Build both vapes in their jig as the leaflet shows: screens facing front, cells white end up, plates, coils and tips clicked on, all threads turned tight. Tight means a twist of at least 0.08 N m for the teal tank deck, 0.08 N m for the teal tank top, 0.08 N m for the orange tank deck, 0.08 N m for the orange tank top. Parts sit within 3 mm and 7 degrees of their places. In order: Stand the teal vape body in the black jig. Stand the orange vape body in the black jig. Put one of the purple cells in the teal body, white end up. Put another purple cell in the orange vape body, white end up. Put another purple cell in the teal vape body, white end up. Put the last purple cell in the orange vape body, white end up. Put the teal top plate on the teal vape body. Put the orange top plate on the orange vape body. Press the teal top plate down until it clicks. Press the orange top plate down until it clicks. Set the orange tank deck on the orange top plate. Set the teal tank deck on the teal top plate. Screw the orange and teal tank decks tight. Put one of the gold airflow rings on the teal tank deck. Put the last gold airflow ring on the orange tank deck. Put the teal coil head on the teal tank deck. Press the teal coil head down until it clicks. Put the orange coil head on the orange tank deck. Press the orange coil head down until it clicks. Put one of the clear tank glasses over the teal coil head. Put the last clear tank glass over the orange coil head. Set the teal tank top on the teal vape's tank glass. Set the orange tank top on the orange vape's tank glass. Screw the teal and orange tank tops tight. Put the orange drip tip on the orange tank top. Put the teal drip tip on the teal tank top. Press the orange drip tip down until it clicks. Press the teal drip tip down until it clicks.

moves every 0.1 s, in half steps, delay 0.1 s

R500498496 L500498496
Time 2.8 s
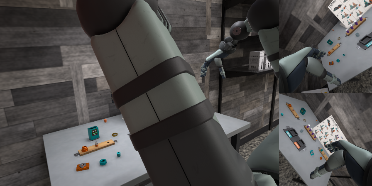C514 R578538442500600500437500577081t513490603i518589604m503590605r489590602e580489364 L486546389500600500564500423081t513510603i518411604m503411605r489410602e495493302

hold
Li501500500r500509501
L500500498m501500500r500536496
R500498498 Li502500500m502500500r502554473
Lr502544457
Lr502520462
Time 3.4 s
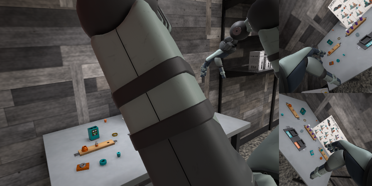C514 R578537442500600500437500577081t513490603i518589604m503590605r489590602e580489364 L486546389500600500564500423081t513510603i519411604m505411605r490457588e495493303

hold
Lr500501494
Lr500500496
Lr500499497
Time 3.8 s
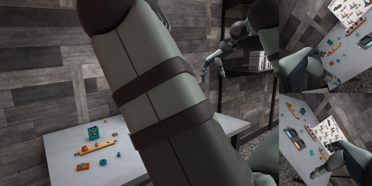C514 R578537442500600500437500577081t513490603i518589604m503590605r489590602e580489364 L486546389500600500564500423081t513511603i520411604m505411605r491467558e495493303

Ri501500500r500491501
Rm501500500r500464495
Ri502500500m502500500r502446473
Rr502457456
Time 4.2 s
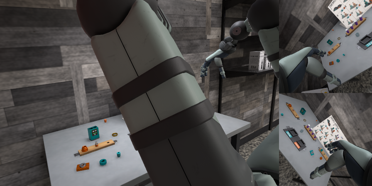C514 R578537442500600500437500577081t513490603i519589604m504590605r489553596e580489364 L486546389500600500564500423081t513511603i520411604m505411605r491466556e495493303

Rr502481461
Rr501497479
hold
Rr500500497
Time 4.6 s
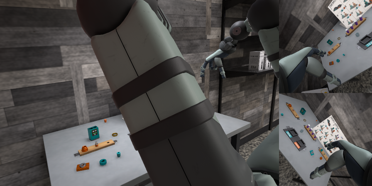C514 R578537442500600500437500577081t513489603i520589604m505590605r492534558e580489364 L486546389500600500564500423081t513511603i520411604m505411605r491466556e495493303

R500494496 L500494496
R500484496e498486502 L500484496e500486502
R500470496e498472502 L500470496e498472502
R500458498e500460502 L502458498e500460504
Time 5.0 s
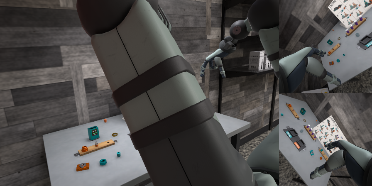C514 R578535442500600500437500577081t513489603i520589604m505590605r492534555e580486364 L486544389500600500564500423081t513511603i520411604m505411605r491466556e495490302

R500448498e504456502 L500448498e504458502
R500446498e504456502 L500446498e504456502
R500454496e500458502 L500454496e500458502
R500454496e500458502 L500454496e500458502
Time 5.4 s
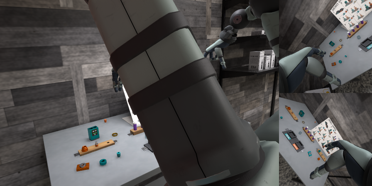C514 R578525442500600500437500577081t513489603i520589604m505590605r491534555e581477364 L486533389500600500564500423081t513511603i520411604m505411605r491466556e495480302

R500454496e500458502 L500454496e500458502
R500456496e500458502 L500456498e500460502
R500460496e498460504 L500460498e498460504
R500458498e498460504 L500458496e498460502
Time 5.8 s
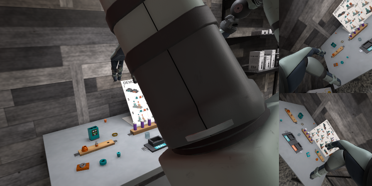C514 R578515442500600500437500577081t513489603i520589604m505590605r491534555e581468363 L486523389500600500564500423081t513511603i520411604m505411605r491466556e496472302

R500458498e498460504 L500458496e498460502
R500456496e500458502 L500458496e500460502
R500458496e498458502 L500460496e498460504
R500466496e494460504 L500466496e496460504
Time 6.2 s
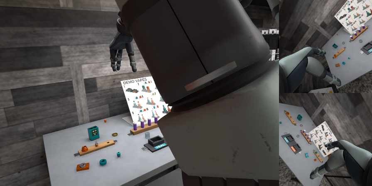C514 R578507442500600500437500577081t513489603i520589604m505590605r491534555e581459363 L486516389500600500564500423081t513511603i520411604m505411605r491466556e495463302

R500482498e492474504 L500480498e494474504
R500494498
hold
hold
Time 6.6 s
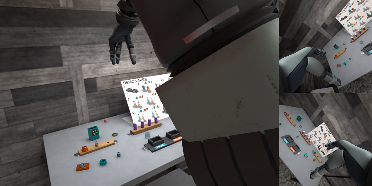C514 R578504442500600500437500577081t513489603i520589604m505590605r491534555e580455364 L486512389500600500564500423081t513511603i520411604m505411605r491466556e495459303

hold
hold
B502498500
B508493501
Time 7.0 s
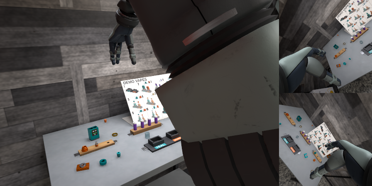C514 R578504442500600500437500577081t513489603i520589604m505590605r491534555e580455364 L486512389500600500564500423081t513511603i520411604m505411605r491466556e495459303

B516486501
B525478502
B533471502
B540464503
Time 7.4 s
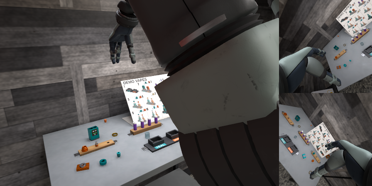C514 R577503451500600500436500577081t513489603i520589604m505590605r491534555e580456377 L486512397500600501564501423081t513511603i520411604m505411605r491466556e495459315

B546460503
B549457504
B551456504
B551455504
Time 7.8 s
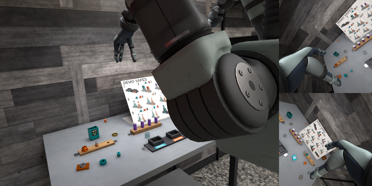C514 R577504478500600499436500576081t513489603i520589604m505590605r491534555e580456404 L486513424500600500565500424081t513511603i520411604m505411605r491466556e495459341

B550456503
B547458503
B543462503
B537467503
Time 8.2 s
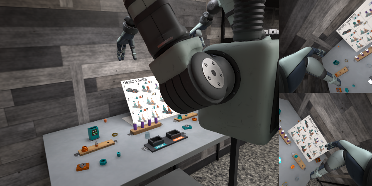C514 R576504506500600499435500576081t513489603i520589604m505590605r491534555e579455430 L485512451500600500566500424081t513511603i520411604m505411605r491466556e496459367

B530474502
B522481501
B513489501
hold
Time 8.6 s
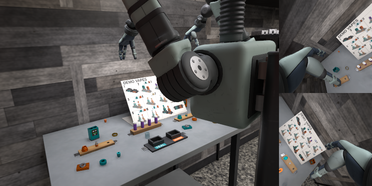C514 R575504522500600499434501575081t513489603i520589604m505590605r491534555e579455442 L485513466500600500566500425081t513511603i520411604m505411605r491466556e495459379

hold
L500498492
hold
hold
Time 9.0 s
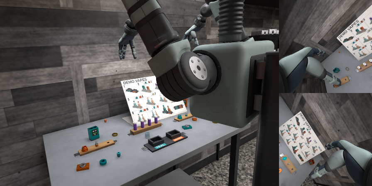C514 R575503520500600500434500575081t513489603i520589604m505590605r491534555e579455443 L485512465500600501566501425081t513511603i520411604m505411605r491466556e496459379

hold
hold
hold
hold
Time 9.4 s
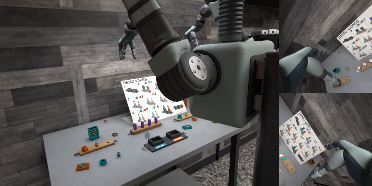C514 R575504522500600499434500575081t513489603i520589604m505590605r491534555e579455443 L485513466500600500566500425081t513511603i520411604m505411605r491466556e496459380

R502514506500504500500t500502501i500495501m500498500 L488516493t500498501i500505501m500502500
R501538524500506500500t500506501i500492501m500494500 L474540497t500494501i500508501m500506500
R500564546500510500500t500509501i500489501m500491500 L456566502t500491501i500511501m500509500
R499580558500514500500t500510501i500490500m500489500 L442584503500502500500t500490501i500510500m500511500
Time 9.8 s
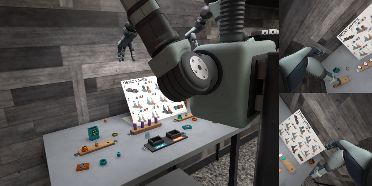C514 R575509525500600499437500577078t513493604i520582605m505586605r491534555e577458448 L481518465499600500566501425078t513507604i520418605m505414605r491466556e491462380

R501590564500516500500t500510500i500489500m500489500 L436594501t500490500i500511500m500511500
R503594564502516500500t500511500i500496500m500489500 L436596497t500489500i500504500m500511500
R505594564502516500500t500504500i500496500m500495500 L436598495502502500500t500496500i500504500m500505500
R505594564502518500500t500504500m500496500 L436600495t500496500m500504500
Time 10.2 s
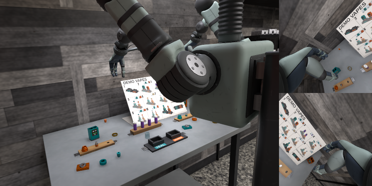C514 R575529539500600499446501584053t513506605i520572606m505572605r491534555e574466461 L468538466500600500565500424053t513494605i520428606m505428605r491466556e480470382

R504596566502518500500t500505500i500497500e484562569 L436600497t500495500i500503500r500500499e447562515
R502596568502516500500t501519498i500492499m500491498r500500498 L434600500500502500500t501482498i500508499m500508498r500500498
R500596568502516500500t500501500i500499500m500499500r501500500 L434600500t500499500i500501500m500501500r501500500
R502596566502516500500i500502500r500500501 L434600498i500498500r500500501
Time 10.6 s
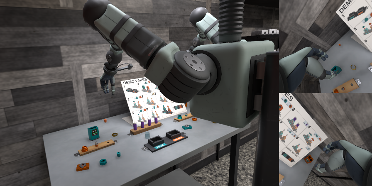C514 R575552556500600500458500591036t513517604i520566605m505566604r492534554e572478475 L452562466500600500564500423036t513483604i520434605m505434604r492466555e470483385

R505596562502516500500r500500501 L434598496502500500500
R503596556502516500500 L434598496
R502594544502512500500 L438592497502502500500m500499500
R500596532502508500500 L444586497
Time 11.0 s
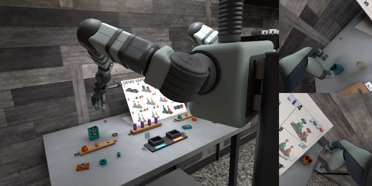C514 R576570567500600500467500594047t513509605i520570605m505569605r492534555e574493486 L440580466500600500564500423047t513490605i520430605m505431605r491466556e464497388

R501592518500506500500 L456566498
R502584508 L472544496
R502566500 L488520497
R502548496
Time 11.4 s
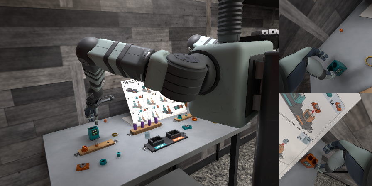C514 R576589572500600499470501595048t513509605i520570605m505569605r492534555e575505491 L431593466500600500563500423048t513491605i520430605m505430605r491466556e462505390

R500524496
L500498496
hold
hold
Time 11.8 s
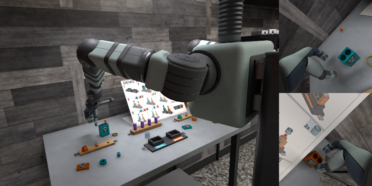C514 R576594572500600500470500595048t513509605i520570605m505569605r492534555e575508492 L431594466500600500563501423048t513491605i520430605m505430605r491466556e462505390

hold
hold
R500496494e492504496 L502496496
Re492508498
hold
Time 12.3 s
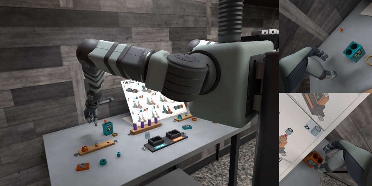C514 R576593571500600500470500595048t513509605i520570605m505569605r492534555e574508491 L431593466500600500563501423048t513491605i520430605m505430605r491466556e462505390

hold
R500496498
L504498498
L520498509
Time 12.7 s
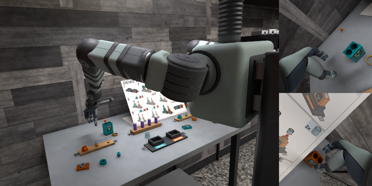C514 R576593571500600500470500595048t513509605i520570605m505569605r492534555e574508491 L431593466500600500563501423048t513491605i520430605m505430605r491466556e462505390

L541498524500498500500
L562500539500496500500
L574500546500494500500e529512550
L566498540
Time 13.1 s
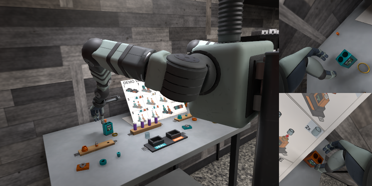C514 R576593571500600500470500595048t513509605i520570605m505569605r492534555e574508491 L443593474500600500565500424048t513491605i520430605m505430605r491466556e467505397

L547498529500496500500
L523500511
hold
L500498496
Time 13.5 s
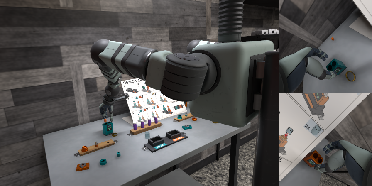C514 R576593571500600500470500595048t513509605i520570605m505569605r492534555e574508491 L449594478500600500567500426048t513491605i520430605m505430605r491466556e470505401

hold
R500500498 L498500498
R502516498502502500500 L492508498
R500532498 L486520495
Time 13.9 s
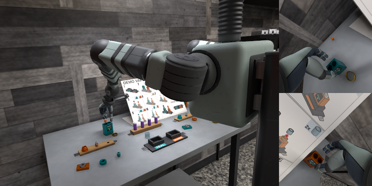C514 R576594572500600500470500596048t513509605i520570605m505569605r492534555e574509492 L448594478500600500567500426048t513491605i520430605m505430605r491466556e470506401

R500540498500502500500 L490528495
R500534498 L496532496
R500518496 L500528496
R500504496 L500524496
